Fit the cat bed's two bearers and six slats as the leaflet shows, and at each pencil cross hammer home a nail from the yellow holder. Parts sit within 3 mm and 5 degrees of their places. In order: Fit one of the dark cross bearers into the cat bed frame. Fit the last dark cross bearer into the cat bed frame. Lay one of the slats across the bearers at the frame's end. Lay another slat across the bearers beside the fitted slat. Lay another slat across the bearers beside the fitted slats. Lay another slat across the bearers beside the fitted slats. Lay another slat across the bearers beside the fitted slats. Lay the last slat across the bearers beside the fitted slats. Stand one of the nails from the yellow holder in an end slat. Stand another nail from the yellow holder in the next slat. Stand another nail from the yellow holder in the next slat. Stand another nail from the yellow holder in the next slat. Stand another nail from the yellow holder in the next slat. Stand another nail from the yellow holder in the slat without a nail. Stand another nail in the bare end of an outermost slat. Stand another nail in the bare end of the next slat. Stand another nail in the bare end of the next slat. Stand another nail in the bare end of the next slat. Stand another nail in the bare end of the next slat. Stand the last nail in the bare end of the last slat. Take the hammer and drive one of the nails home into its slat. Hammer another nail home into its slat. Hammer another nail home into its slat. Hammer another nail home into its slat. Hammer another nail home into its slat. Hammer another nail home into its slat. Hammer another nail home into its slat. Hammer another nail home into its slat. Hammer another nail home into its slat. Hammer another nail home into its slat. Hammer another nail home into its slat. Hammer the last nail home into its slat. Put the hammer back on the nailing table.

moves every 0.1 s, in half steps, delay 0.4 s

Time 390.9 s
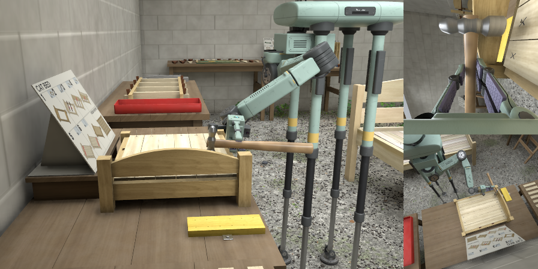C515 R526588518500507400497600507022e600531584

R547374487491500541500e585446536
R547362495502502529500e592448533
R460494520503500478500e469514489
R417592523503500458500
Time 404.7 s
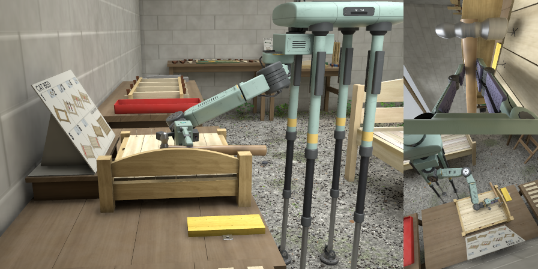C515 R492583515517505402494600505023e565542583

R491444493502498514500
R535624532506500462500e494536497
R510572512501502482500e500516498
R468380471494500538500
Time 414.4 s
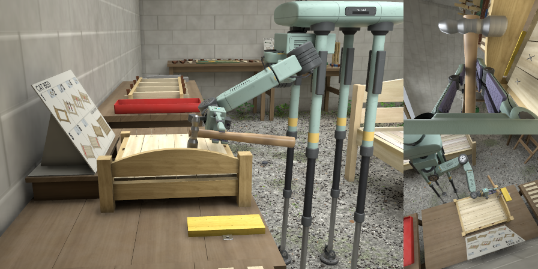C515 R513582516510508401492599507022e584532582

R530416493493500529500
R548406493504502525500
R468584511505502468500
R447610512503500468500
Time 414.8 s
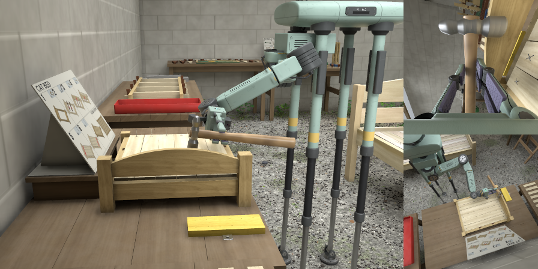C515 R513582517510508401492599507022e584532582

R532414493493500531500e567458513
R547406495504502525500
R470582511505500468500
R446610512503502470500
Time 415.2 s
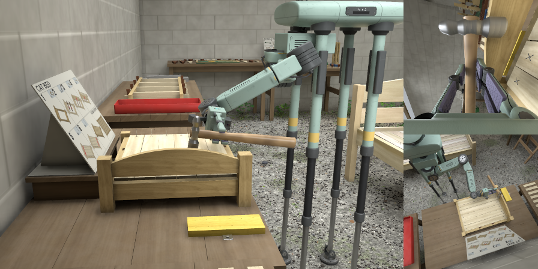C515 R513582517510508401493599507022e584532582

R528420492493502529500
R550406492504502525500
R470578509505500470500
R447610512503500470500
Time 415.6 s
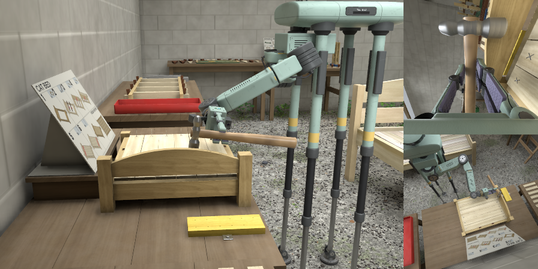C515 R514581517510508401492599507022e584531582

R530414493493500531500e567456513
R548406493504504525500
R468582511505502468500
R447610512503500470500
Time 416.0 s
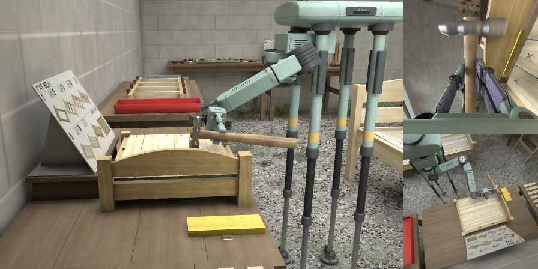C515 R514582517510508401493599507022e584532582

R532414493495500532500
R550400494504504527500
R468582511505502468500
R442622511504500464500
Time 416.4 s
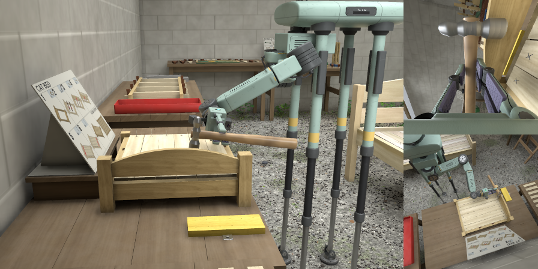C515 R514582517510508401493599507022e584532582

R523430494496500526500
R554390494501502533500
R478558509504500476500
R437632514502500460500
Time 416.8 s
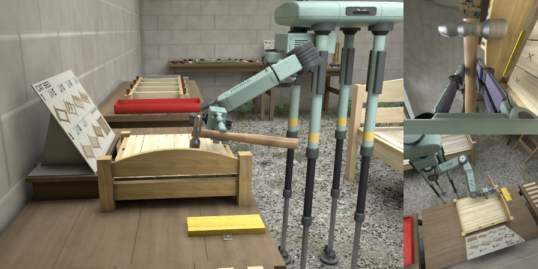C515 R514581517509508401492599507022e584531583

R511460496496500515500e536482506
R560374489502504539500e601430514
R500514502504500490500e488510498
R435640516505500456500
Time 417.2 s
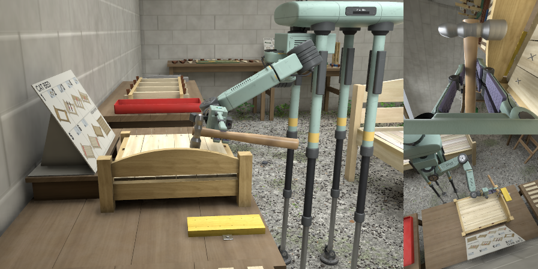C515 R515580516509508401490599507022e585530583

R489508502498500502500
R560342489495502546500
R518398499500502512500
R434544518503500466500
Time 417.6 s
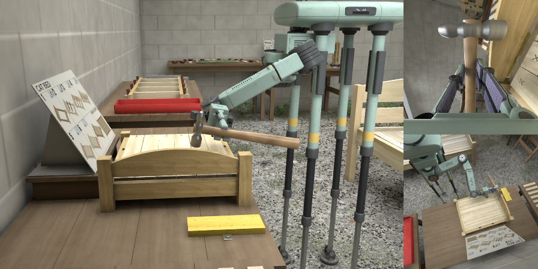C515 R516577516509508401487599506022e587529583

R422596518502500462500
R472552510
R506510503
R502504500
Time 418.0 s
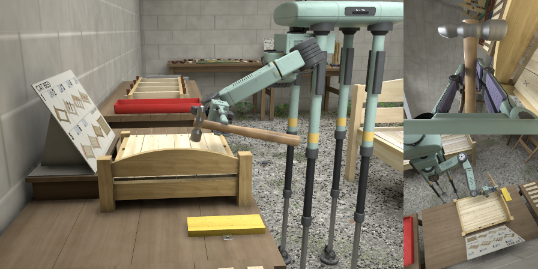C515 R517569516508507401482598506022e590524584

hold
hold
hold
hold
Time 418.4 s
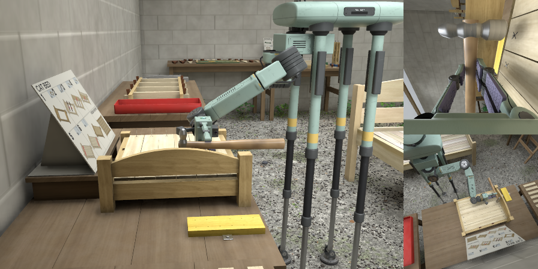C515 R507583519510507401499600507022e578531583

R554436488498494528500
R592400480495492546500
R532498487498492510500
R424652508505496456500
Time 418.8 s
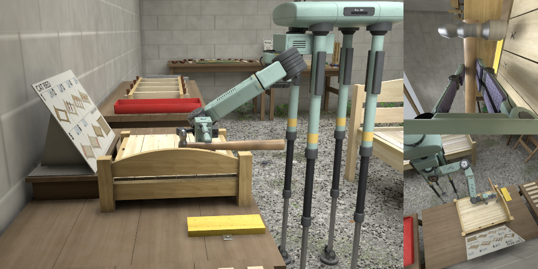C515 R507583519509507401499600507022e578531583

R429612511501500468500
R543416499494502527500
R588370492500502536500
R496514501504502488500
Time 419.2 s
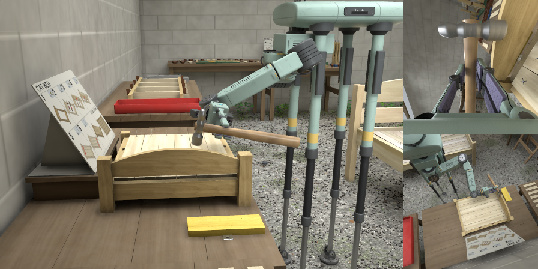C515 R518574516512508401483598506022e589526584

R409654514510502453500
R468544507502500488500
R578358492493498543500
R560416493499500520500
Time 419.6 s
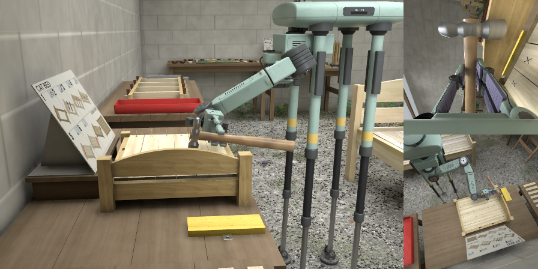C515 R518573516513506401481598503022e588526584

R444598509503500466500
R419632513502500462500
R522448500495500517500e544474505
R580370493500504538500
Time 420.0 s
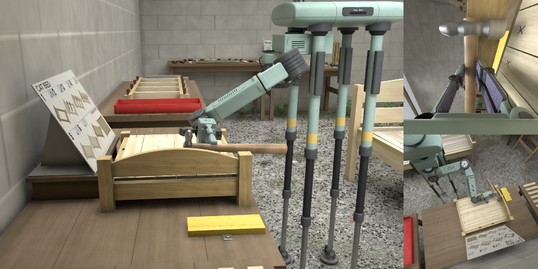C515 R515578516513507401485599505022e585528583

R502500498501502494500
R417644513507502455500
R468544507502502488500
R576352492495500544500
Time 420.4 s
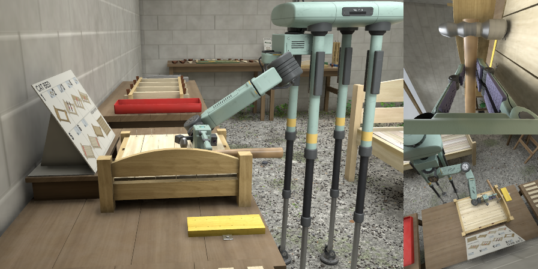C515 R510584517514507401490599505022e579532582

R555376497504502525500
R451512514504500476500
R410592518502500462500
R456564511499500480500
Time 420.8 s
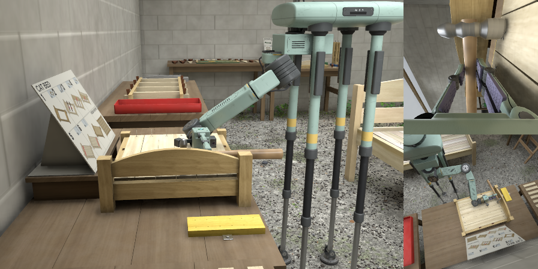C515 R507588517514504401495600504023e575536582

R501518504
hold
R496504499
hold
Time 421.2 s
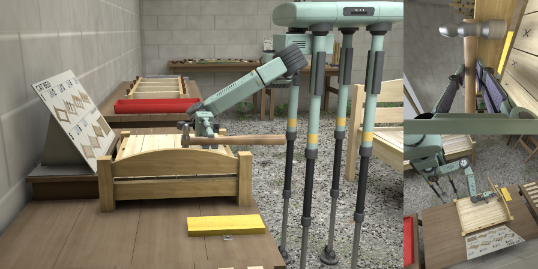C515 R507581518514508401497600507022e576530583

hold
hold
R500484500
R500466500
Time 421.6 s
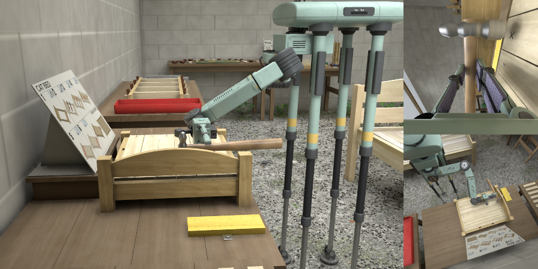C515 R507584518514507401499600507022e575532583

R500442500
R502432500
R500436500
R500456500
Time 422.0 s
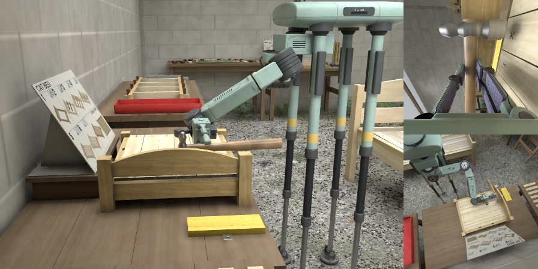C515 R507584518514507401499600507022e575531583

R500476500498500502500
hold
hold
hold
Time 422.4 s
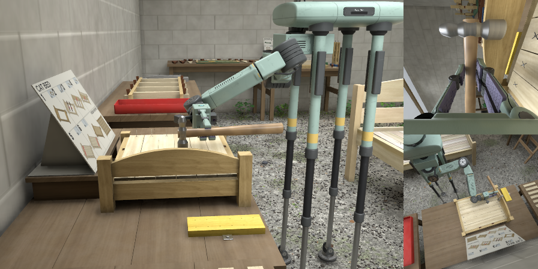C515 R507571518514508401499600508022e578524585

B501500500
B509499500
B520498500
B526497500
B520498500
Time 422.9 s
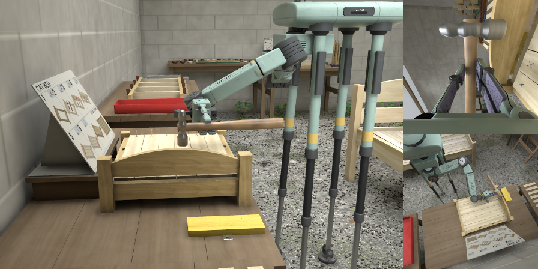C515 R507569518514507401499600507022e578522585

hold
hold
hold
hold
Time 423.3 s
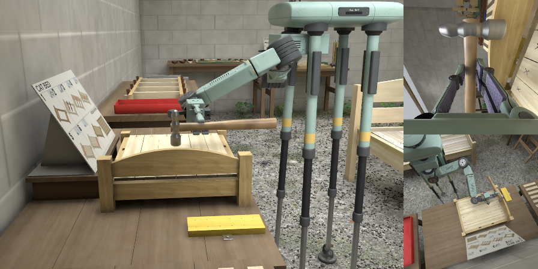C515 R500569519514507401499600507022e572522585

hold
hold
hold
R490502500
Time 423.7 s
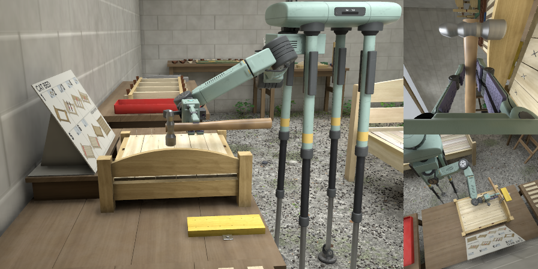C515 R498569519514507401499600507022e570522585

R476508498
R454516495500502500500
R440522495500504500500
R432526493
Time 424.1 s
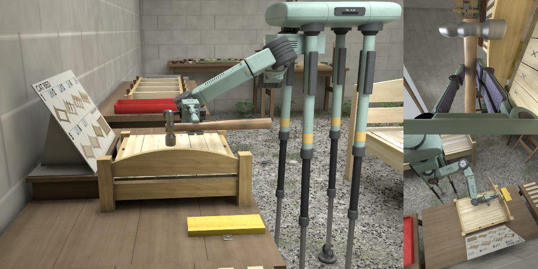C515 R498569519514507401499600507022e570522585

R434526494498504502500
R448520496
R464512498500504502500
R482502499
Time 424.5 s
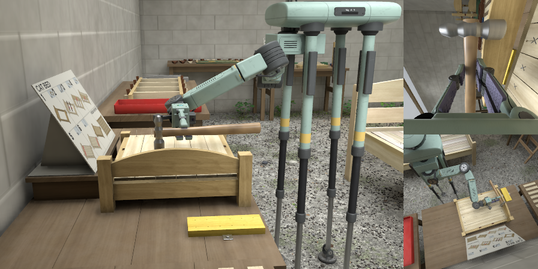C515 R488573517513507401499600507022e562527585

R494500501
hold
hold
R479416480
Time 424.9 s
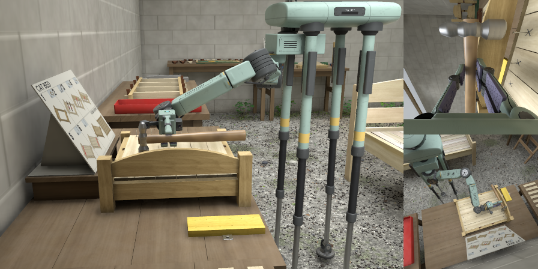C515 R479577516511507401499600507022e553533585

R467370468498502500500
R502494490
R547662520
R515574506
R462372484
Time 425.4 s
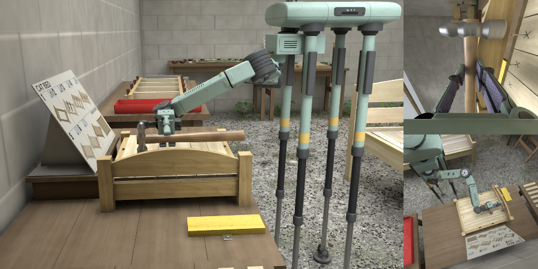C515 R477573515511507401500600507022e552531586

R488444500e493468509
R541632521501500508500
R517572493495502530500
R465374464492500547500
